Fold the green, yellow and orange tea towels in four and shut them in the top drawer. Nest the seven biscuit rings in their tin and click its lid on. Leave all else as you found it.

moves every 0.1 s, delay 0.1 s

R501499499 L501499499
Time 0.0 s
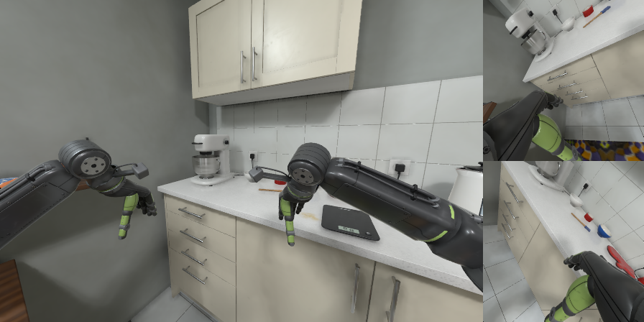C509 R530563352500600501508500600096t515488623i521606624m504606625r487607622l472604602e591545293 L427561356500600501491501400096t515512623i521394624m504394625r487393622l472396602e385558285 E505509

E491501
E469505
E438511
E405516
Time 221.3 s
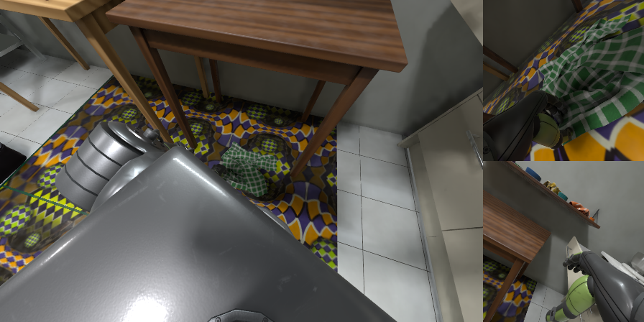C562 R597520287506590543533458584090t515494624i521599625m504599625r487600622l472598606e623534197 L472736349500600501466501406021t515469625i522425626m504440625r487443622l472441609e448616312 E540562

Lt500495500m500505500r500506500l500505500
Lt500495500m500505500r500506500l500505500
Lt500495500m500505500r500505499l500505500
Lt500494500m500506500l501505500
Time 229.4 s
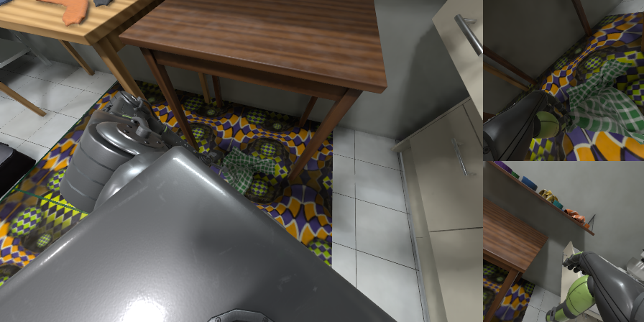C562 R597519287506590543533458584090t515494624i521599625m504599625r487600622l472598606e623533197 L471695348500600500466500406000t521446620i520431625m504457622r487446621l472444609e421583331 E540562

R500478499e500479500 L500478500e500478500
R500479499e500479499 L500479500e500479500
R500479500e500479500 L500479500e500479500
R501478500e500478500 L500477499e499478500
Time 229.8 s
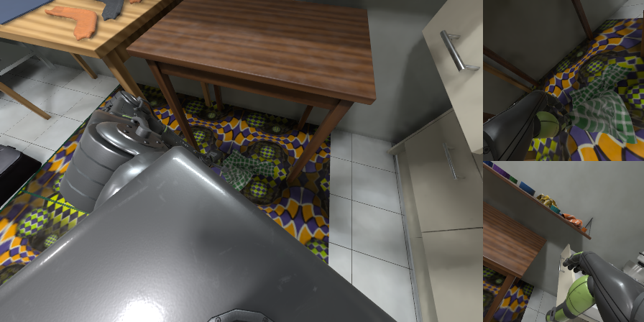C562 R597519287506590542533458584090t515494624i521599625m504599625r487600622l472598606e623533197 L471695349500600500465500406000t521446620i520431625m504457622r487446621l472444609e421583331 E540562

R501479500e500479500 L500478500e500479500
R501479500e500480500 L500479500e500479500
R500480500e500480499 L500480500e500480500
R500480500e500480500 L500479500500500499500e500480500
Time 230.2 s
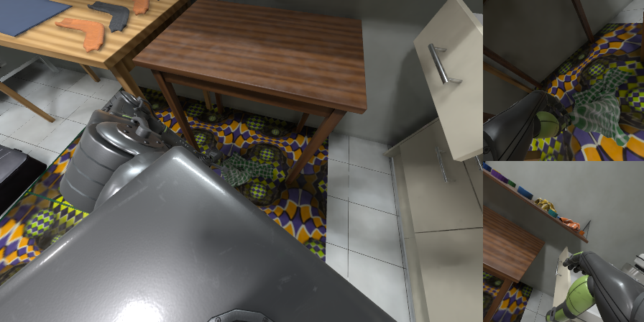C562 R597519287506590542533458584090t515494624i521599625m504599625r487600622l472598606e623533197 L471695348500600500465500406000t521446620i520431625m504457622r487446621l472444609e421583331 E540562

R500480499e500480500 L501479500e500480500
R501479499e500480500 L500479500e500480500
R501481499e500481499 L500480500e500481500
R501480500e500481500 L500480500e500481500
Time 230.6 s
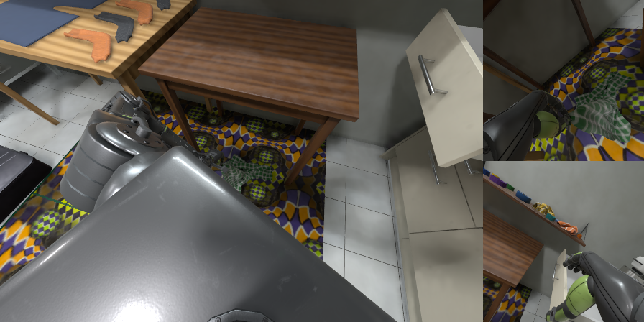C562 R597519287506590542533458584090t515494624i521599625m504599625r487600622l472598606e623532197 L471695349500600500465500406000t521446620i520431625m504457622r487446621l472444609e421582331 E540562

R500481500e500481500 L501480500e500481500
R500481500e500481500 L500480500e501481500
R500481499e500481499 L500481499e501481500
R501482499e500482498 L500483499e502483499
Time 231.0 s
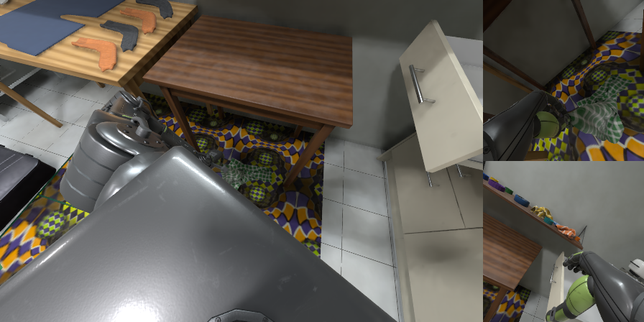C562 R597519287506590542533458585090t515494624i521599625m504599625r487600622l472598606e623532197 L471695348500600500465500406000t521446620i520431625m504457622r487446621l472444609e421582331 E540562

R501486500e500484497 L500486500e503485499
R500492500e500490498 L500491500e502491499
hold
L500498500
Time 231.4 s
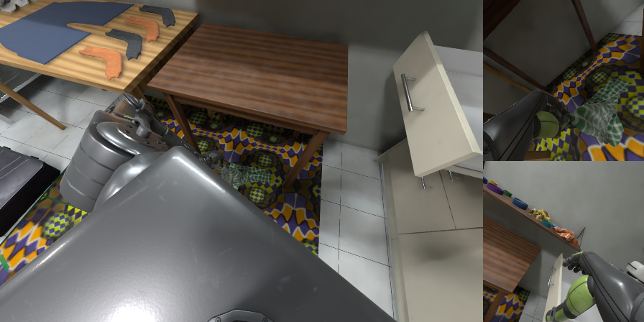C562 R597521287506590543533458584090t515494624i521599625m504599625r487600622l472598606e623534196 L471697348500600500465500406000t521446620i520431625m504457622r487446621l472444609e422585330 E540562

hold
hold
hold
hold
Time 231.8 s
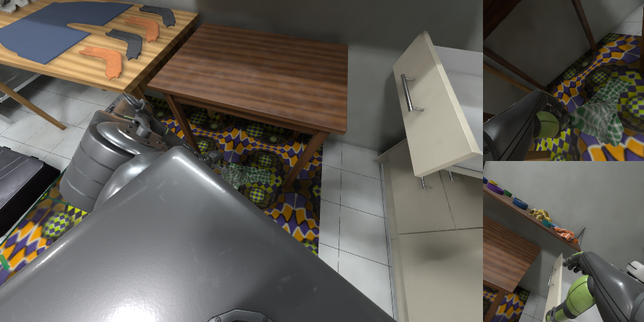C562 R597521287506590542533458584090t515494624i521599625m504599625r487600622l472598606e623534196 L471697348500600500465500406000t521446620i520431625m504457622r487446621l472444609e422585330 E540562

R501498499 L500498500
R501494499e500496500 L500494500e500495500
R500489499e500490500 L500489500e500490500
R500485500e500485500 L500484500e500485500
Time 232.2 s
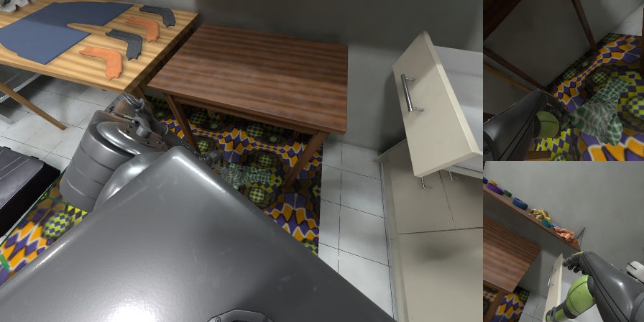C562 R597520287506590542533458584090t515494624i521599625m504599625r487600622l472598606e623534197 L471697348500600500465500406000t521446620i520431625m504457622r487446621l472444609e422584330 E540562

R500481500e500481500 L500481499e500482500
R500476499e500478501 L500476500e499478500
R500473499e500476502 L500472500e498474501
R501474499e500476502 L500473500e498475501
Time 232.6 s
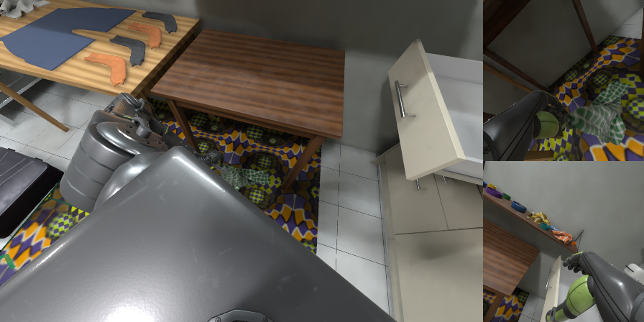C562 R597520287506590543533458584090t515494624i521599625m504599625r487600622l472598606e623533197 L471696348500600500465500406000t521446620i520431625m504457622r487446621l472444609e421584330 E540562

R501477499e500478501 L500477499e499478500
R500479499e500479500 L501479499e500480500
R500478500e500479500 L501478499e500479500
R500479499e500480500 L500479499e500480500
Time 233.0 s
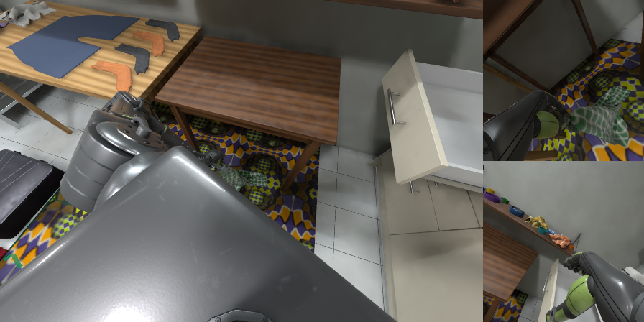C562 R597519287506590542533458585090t515494624i521599625m504599625r487600622l472598606e623533197 L471695348500600500465500406000t521446620i520431625m504457622r487446621l472444609e421583331 E540562

R500479499e500480500 L500478500e500479500
R500480499e500480499 L500479500e500480500
R500480499e500480499 L500480500e500480500
R500479499e500480500 L500479499e500480500
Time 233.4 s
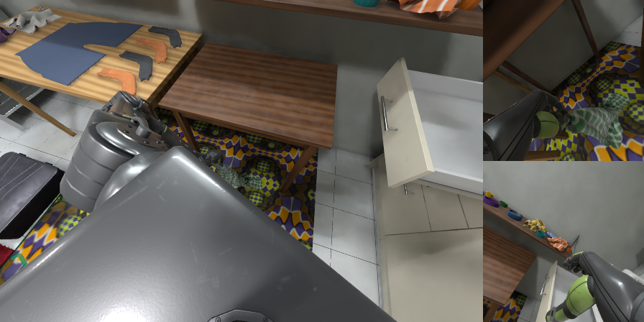C562 R597519287506590542533458584090t515494624i521599625m504599625r487600622l472598606e623533197 L471695348500600500465500406000t521446620i520431625m504457622r487446621l472444609e421583331 E540562

R500479499e500480500 L500479499e500480500
R500479499e500480500 L500479500e500480500
R500479499e500480500 L500478499e500479500
R500478499e500479500 L500477499e500479500
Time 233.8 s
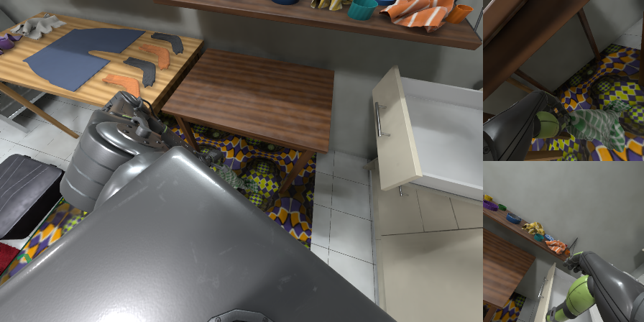C562 R597519287506590542533458585090t515494624i521599625m504599625r487600622l472598606e623533197 L471695348500600500465500406000t521446620i520431625m504457622r487446621l472444609e421583331 E540562

R500480499e500480500 L500479500e500480500
R500480499e500481500 L500479500e500480500
R500479498e500480500 L500479499e500480500
R500479498e500480500 L500479499e500480500
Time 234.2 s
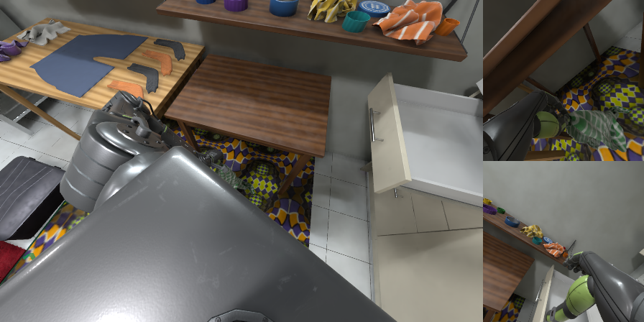C562 R597519287506590542533458585090t515494624i521599625m504599625r487600622l472598606e623533197 L471695348500600500465500406000t521446620i520431625m504457622r487446621l472444609e421583330 E540562

R500479498e500480500 L500480499e500481500
R500481499e500481499 L500481499e501482500
R500485499e500483498 L500485500e502484499
R500491498e501489497 L500490500e503489499
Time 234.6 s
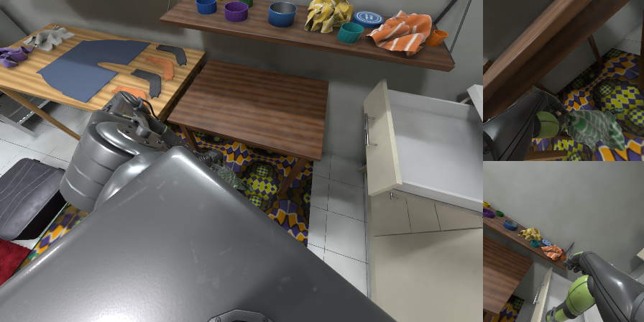C562 R597519287506590542533458585090t515494624i521599625m504599625r487600622l472598606e623533197 L471695348500600500465500406000t521446620i520431625m504457622r487446621l472444609e421583330 E540562

hold
hold
hold
hold
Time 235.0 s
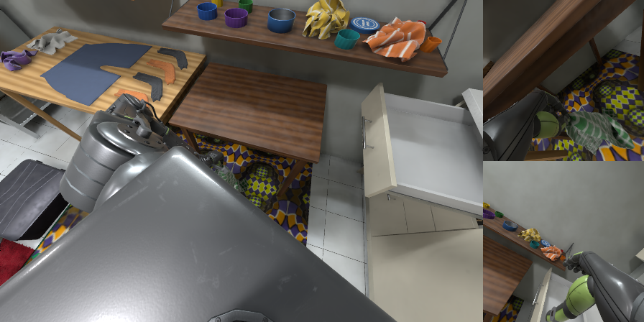C562 R597521287506590542533458585090t515494624i521599625m504599625r487600622l472598606e623534196 L471698348500600500465500406000t521446620i520431625m504457622r487446621l472444609e422585330 E540562

hold
R499498499
hold
L499495500
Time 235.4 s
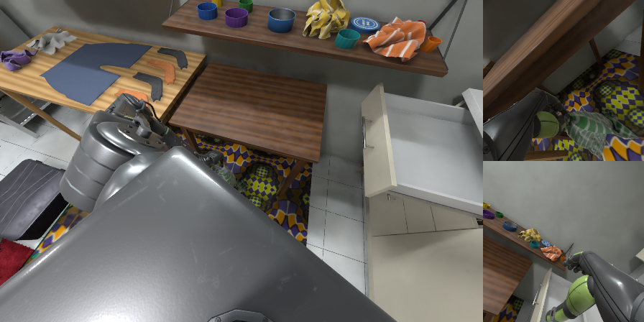C562 R597521287506590542533458585090t515494624i521599625m504599625r487600622l472598606e623534196 L471697348500600500465500406000t521446620i520431625m504457622r487446621l472444609e422585330 E540562

L497489500
L496481501
L495475502
L493471503
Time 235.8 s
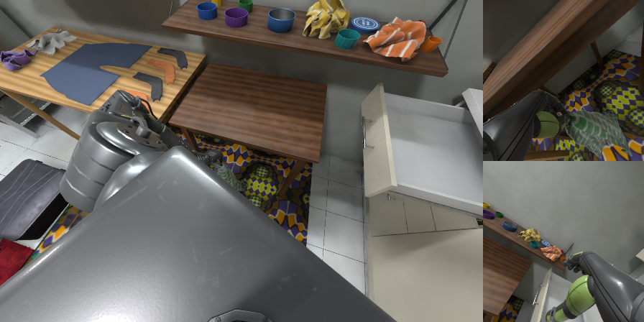C562 R597521287506590542533458585090t515494624i521599625m504599625r487600622l472598606e623534196 L470693349500600500465500406000t521446620i520431625m504457622r487446621l472444609e419581330 E540562

L492468503
L492466503
L492466503
L492466503
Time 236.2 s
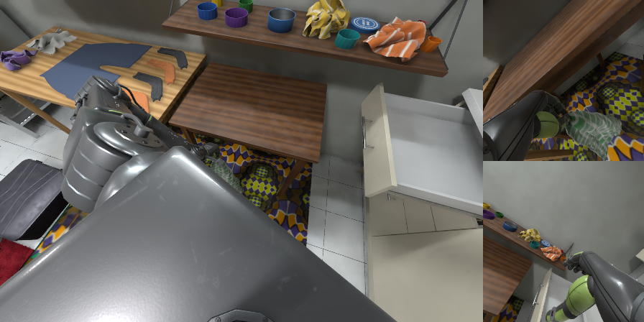C562 R597521287506590542533458585090t515494624i521599625m504599625r487600622l472598606e623534196 L467681350500600500465500406000t521446620i520431625m504457622r487446621l472444609e412571330 E540562

L492466503
L492466503
L493466504
L494466504
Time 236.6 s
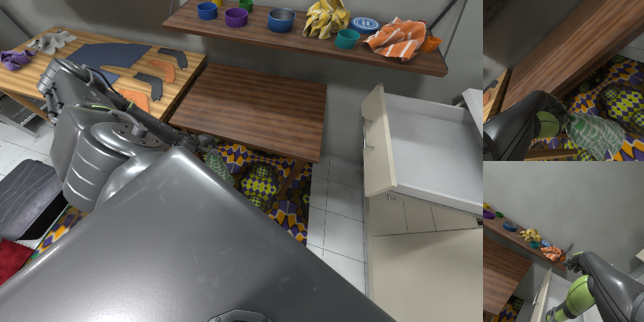C562 R597521287506590542533458584090t515494624i521599625m504599625r487600622l472598606e623534196 L463666352500600500465500406000t521446620i520431625m504457622r487446621l472444609e405559327 E540562

L494466505500501500500
L495466506
L496466506501501499500
L497466507501502499500e488480483
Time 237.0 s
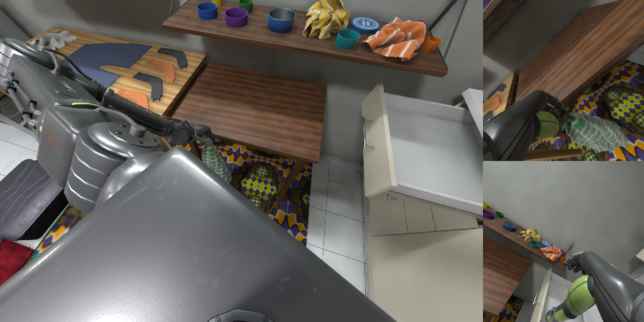C562 R597521287506590542533458585090t515494624i521599625m504599625r487600622l472598606e623534196 L460652354500600500465500406000t521446620i520431625m504457622r487446621l472444609e399548321 E540562

L498467507501502499500
L499466508501502499500
L499466509502503500500
L500466510502503500500
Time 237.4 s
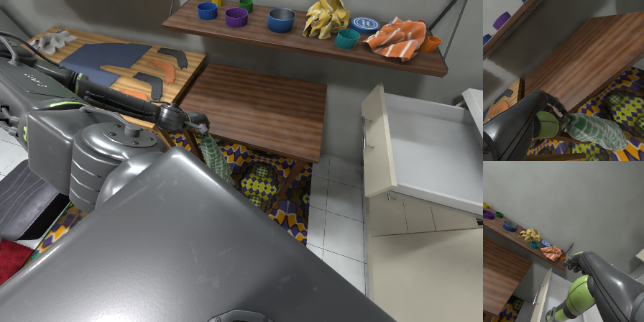C562 R597521287506590542533458585090t515494624i521599625m504599625r487600622l472598606e623534196 L459638358501600502462502407000t521446620i520431625m504457622r487446621l472444609e395540314 E540562

L500467510501503499500
L501467510501503499500
L501467510502503499500
L501466509502504499500
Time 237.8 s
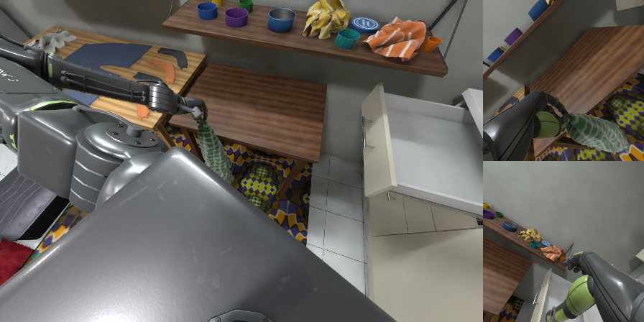C562 R597521287506590542533458585090t515494624i521599625m504599625r487600622l472598606e623534196 L459624363502600503458504409000t521446620i520431625m504457622r487446621l472444609e393531309 E540562

L501466509502504499500
L501466509502503499500
L502466508503503498500
L503466506503503498500
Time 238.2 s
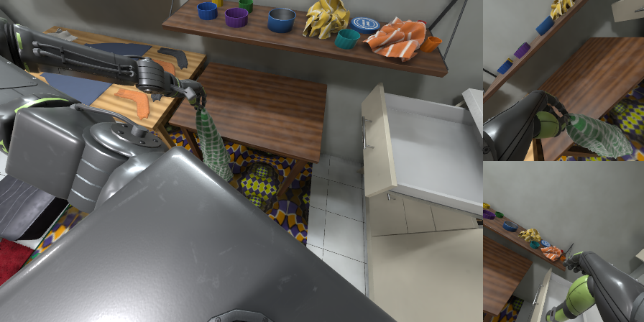C562 R597521287506590542533458584090t515494624i521599625m504599625r487600622l472598606e623534196 L460610367503600506453507412000t521446620i520431625m504457622r487446621l472444609e394522305 E540562

L503465505503503498500
L503465505503504497500
L503465504504504497500
L504465502504503497500
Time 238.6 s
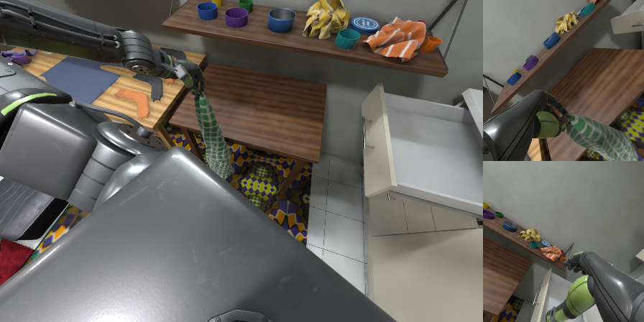C562 R597521287506590542533458585090t515494624i521599625m504599625r487600622l472598606e623534196 L461596370507599510449512415000t521446620i520431625m504457622r487446621l472444609e398510301 E540562

L504466501504503497500
L504465501505503497500
L505465501505503496500e547454488
L506467499504504496500e528473485
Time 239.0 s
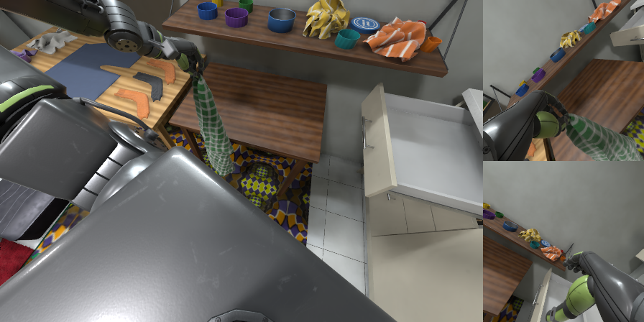C562 R597521287506590542533458584090t515494624i521599625m504599625r487600622l472598606e623534196 L462581371511598516446519418000t521446620i520431625m504457622r487446621l472444609e410492295 E540562

L505471497503504496500e501494482
L502473498504503496500e486505482
L501472499504503497500e484507482
L503470499504503497500e485508483
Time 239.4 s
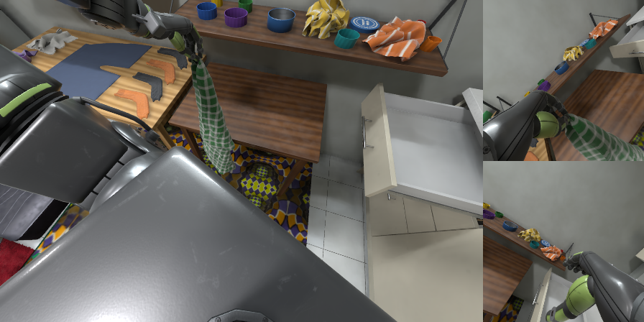C562 R597521287506590542533458585090t515494624i521599625m504599625r487600622l472598606e623534196 L464568371517596521443527423000t521446620i520431625m504457622r487446621l472444609e414486288 E540562

L504468499504503496500e486508484
L505466499504503496500e487508485
L505466499504503496500e489508487
L505466500505503496500e491507489
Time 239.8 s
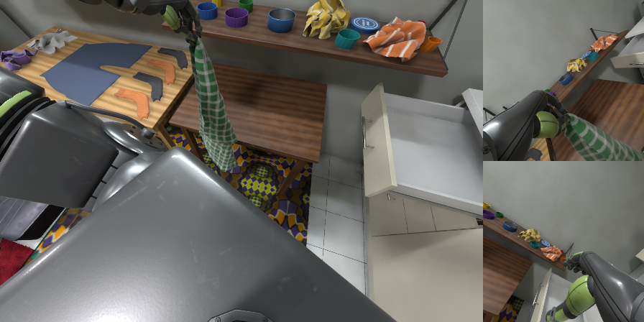C562 R597521287506590542533458584090t515494624i521599625m504599625r487600622l472598606e623534196 L466557372523594526441534427000t521446620i520431625m504457622r487446621l472444609e409489281 E540562

R500499499 L505466500505504496500e493506491
L504466499505504496500e494505493
L504468499505503496500e493506494
L504471499504503497500e492507497
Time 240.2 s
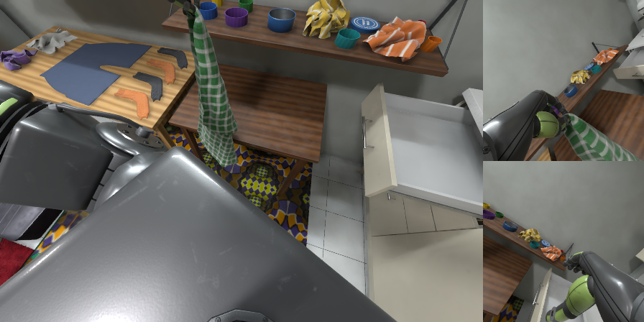C562 R597520287506590542533458585090t515494624i521599625m504599625r487600622l472598606e623534197 L469540372530590531439544434000t521446620i520431625m504457622r487446621l472444609e406492277 E540562

L504477499503503497500e492508500
L503482500503502498500e493508501
L501489500e495506501
Le498502500
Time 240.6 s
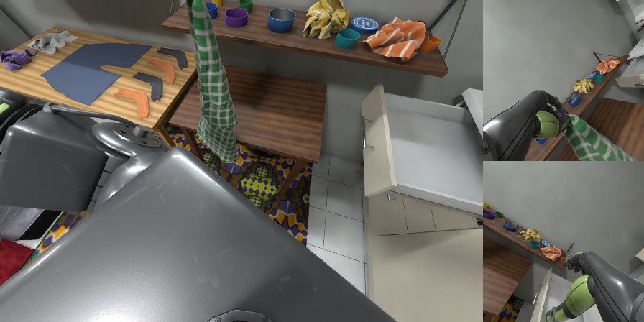C562 R597521287506590542533458584090t515494624i521599625m504599625r487600622l472598606e623534197 L470531372534587535439549438000t521446620i520431625m504457622r487446621l472444609e403495276 E540562

hold
hold
hold
hold
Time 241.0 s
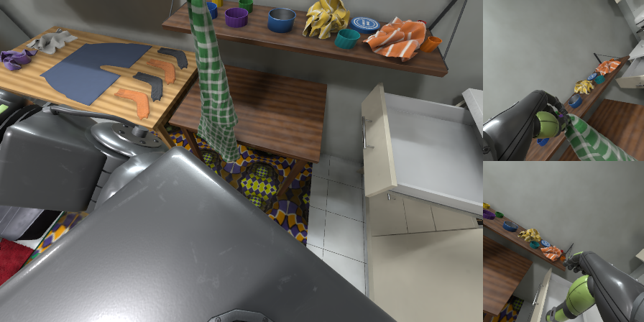C562 R597521287506590542533458584090t515494624i521599625m504599625r487600622l472598606e623534196 L471529372535587535438550439000t521446620i520431625m504457622r487446621l472444609e402495276 E540562

L500499498
hold
hold
hold
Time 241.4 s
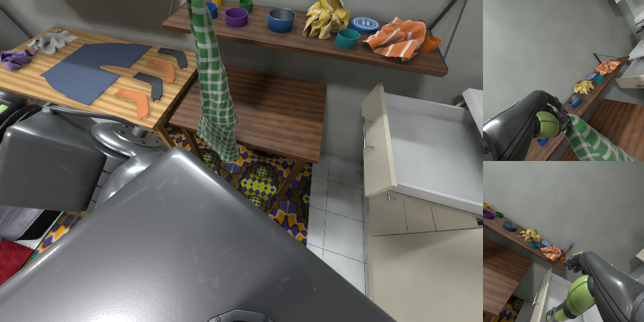C562 R597521287506590542533458584090t515494624i521599625m504599625r487600622l472598606e623534196 L471529372535587535438550439000t521446620i520431625m504457622r487446621l472444609e402495276 E540562

E498495
E490473
E479443
E469416
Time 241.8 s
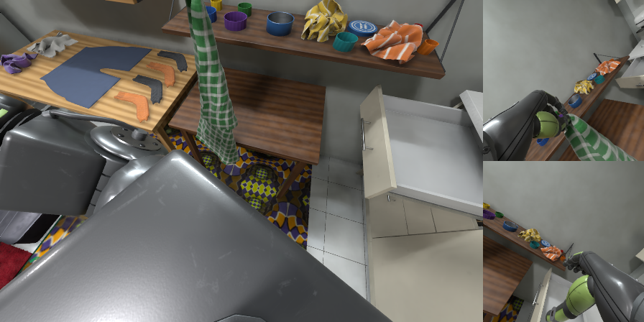C560 R597521288505590543532458585090t515494624i521599625m504599625r487600622l472598606e623535197 L469530371534587536439550438000t521446620i520431625m504457622r487446621l472444609e402496274 E539560

E465407
E470421
E482450
hold
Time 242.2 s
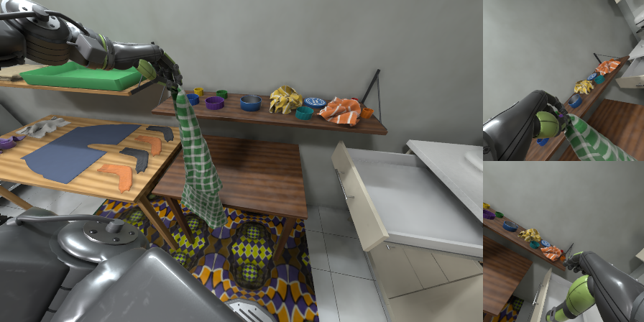C540 R588528296500590543521458588090t515494624i521599625m504599625r487600622l472598606e627542210 L451537362529587540448550431000t521446620i520431625m504457622r487446621l472444609e397503257 E532540

hold
hold
hold
hold
